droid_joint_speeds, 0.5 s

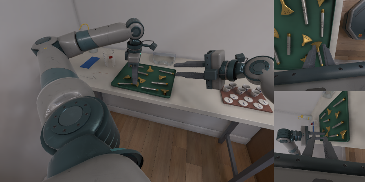R joints 81 -12 -75 74 -67 44 52, 474 432 165, -31 88 -37, 12 -35 -93, 30. L joints 99 100 -88 118 93 -100 -16, 355 598 44, 1 0 -100, -56 -83 0, 24. Torso joints 585. Camera 93 79 468, 35 67 -65, 89 -46 0

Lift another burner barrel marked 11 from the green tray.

[0.00, 0.00, 0.00, 0.00, 0.00, 0.00, 0.00, 0.77, -0.02, -0.20, 0.06, 0.04, 0.05, -0.03, 0.00, 0.81, 0.000]
